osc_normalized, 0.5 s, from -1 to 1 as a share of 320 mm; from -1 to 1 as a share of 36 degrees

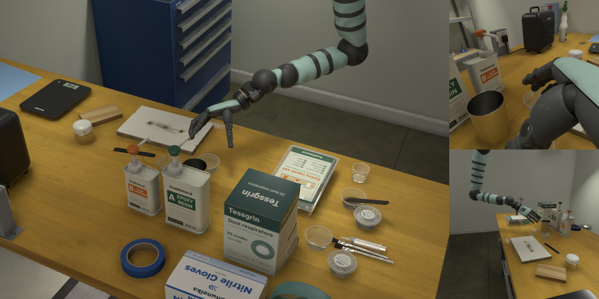R 353 -209 126, 68 8 -73, 29 -95 16, 96, tips 15 -12 123, 26 105 124, 5 106 125, -16 106 122, -40 102 103. Base. Camera 1506 383 1093, -71 -34 -61, -44 90 1

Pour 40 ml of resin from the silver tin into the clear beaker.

[0.063, 0.005, 0.014, 0.221, -0.269, -0.392, -1.00, 0.000, 0.000, 0.000, 0.000, 0.000, 0.000, 0.000, 0.000, 0.000, 0.000, 0.000, 0.000, 0.000, 0.000, 0.000, 0.000, 0.000, 0.000]
